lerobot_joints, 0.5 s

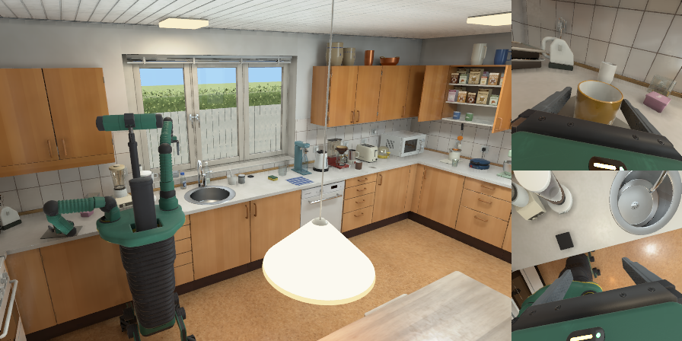R joints 23 5 3 62 0 113 -20, 376 -312 495, 0 0 -100, 0 -100 0, 110. L joints 102 74 35 126 -56 -59 148, 435 529 61, 94 32 -14, 32 -95 0, 110. Torso joints 658. Base. Camera -2155 267 1161, 84 -45 -30, -47 -88 -1
{"right_j1.pos": 23.1, "right_j2.pos": 5.3, "right_j3.pos": 3.1, "right_j4.pos": 61.6, "right_j5.pos": -0.3, "right_j6.pos": 113.0, "right_j7.pos": -20.0, "right_grip.pos": 100, "left_j1.pos": 101.6, "left_j2.pos": 74.4, "left_j3.pos": 35.3, "left_j4.pos": 126.5, "left_j5.pos": -55.6, "left_j6.pos": -58.9, "left_j7.pos": 148.0, "left_grip.pos": 100, "t1.pos": 657.8, "forward.pos": 0.0, "left.pos": 0.0, "turn_left.pos": 0.0}

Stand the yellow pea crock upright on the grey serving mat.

{"right_j1.pos": 23.2, "right_j2.pos": 5.4, "right_j3.pos": 3.0, "right_j4.pos": 61.6, "right_j5.pos": -0.2, "right_j6.pos": 113.0, "right_j7.pos": -20.1, "right_grip.pos": 100, "left_j1.pos": 105.3, "left_j2.pos": 53.5, "left_j3.pos": 43.4, "left_j4.pos": 137.3, "left_j5.pos": -44.7, "left_j6.pos": -50.2, "left_j7.pos": 151.1, "left_grip.pos": 100, "t1.pos": 657.9, "forward.pos": 0.1, "left.pos": 0.1, "turn_left.pos": 0.0}
